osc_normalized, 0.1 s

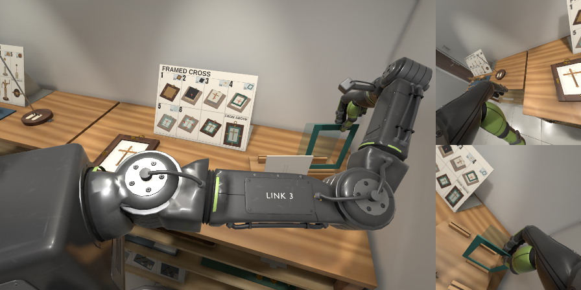R 203 -766 238, 0 0 -100, 95 -32 0, 0, tips 15 39 124, 23 52 125, 6 52 125, -10 42 56, -22 42 51. L 446 170 313, 0 0 -100, -100 0 0, 96, tips 15 12 123, 21 -106 124, 4 -106 125, -13 -107 122, -28 -104 102. Base. Camera -202 -248 630, 72 -24 -65, -31 -95 0

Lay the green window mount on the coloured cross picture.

[0.042, 0.113, 0.002, 0.000, 0.000, 0.000, 1.00, 0.000, 0.000, 0.000, 0.000, 0.000, 0.000, 0.000, 0.000, 0.000, 0.002, 0.015, -0.010, 0.000, 0.000, 0.000, 0.000, 0.000, 0.000, 0.000, 0.000, 0.000, -1.00, 0.000, 0.000, 0.000, 0.000, 0.000, 0.000, 0.000, 0.000, 0.000, 0.000, 0.000, 0.000, 0.000, 0.000, 0.000, 0.000, 0.000, 0.000]
